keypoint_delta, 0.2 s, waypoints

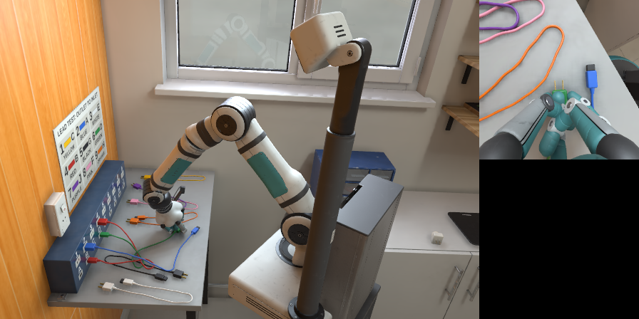R -182 925 1143, 24 89 39, 15 36 -92, 19, tips 0 24 108, -22 9 82, 15 14 145, 4 -7 129, -17 -7 143. Base. Camera 944, 3 48 88, 100 -5 0

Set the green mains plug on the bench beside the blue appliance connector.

R500500500498495512502504488t500504493i503498512m506508499r505496493l490496499 B500500500
